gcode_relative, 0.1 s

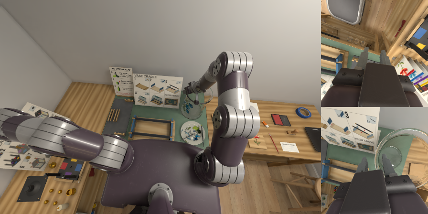R 551 -134 309, 46 19 -87, 38 -93 0, 44. L 94 419 163, 1 -1 -100, -17 98 -1, 36. Base. Head 6 60. Camera 8 9 1003, 49 5 -87, 10 -100 0

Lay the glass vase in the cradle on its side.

T1 G91 G1 X-0.4 Y-0.2 Z-10.6
